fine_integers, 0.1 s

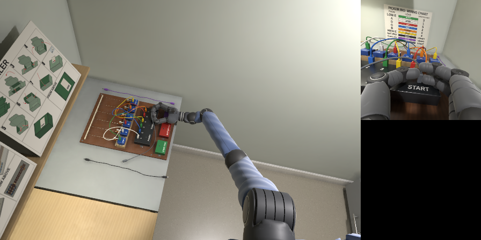R 553 -973 64, 100 0 -9, 0 -100 9, 0, tips 0 -14 158, 15 5 160, -15 12 160. Base. Camera 391 41 1557, -1 -56 -83, -98 -16 12
55335,-97265,6359,22748,966,20733,0,0,-1363,15755,1517,490,15955,-1517,1223,15953,0,0,0

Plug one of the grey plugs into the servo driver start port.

55378,-97209,6371,22757,953,20745,0,0,-1214,15556,1517,891,15805,-1517,1125,15805,-1,-1,1
